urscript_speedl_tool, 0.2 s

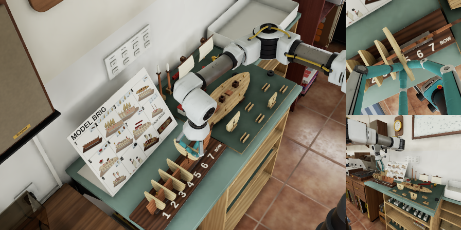R 6 1114 770, -9 98 15, 99 10 -7, 3, tips 0 -5 199, 11 7 200, -4 2 199. Base. Camera 2112, -4 76 64, 100 6 0

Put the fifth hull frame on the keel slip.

speedl(in_tool([0.000, 0.000, 0.016, 0.00, 0.02, 0.00]), a=5)
rq_move(244)
set_thumb([0.000, 0.000, 0.000])
set_index([0.000, 0.000, 0.000])
set_middle([0.000, 0.000, 0.000])
set_base([0.000, 0.000, 0.00])
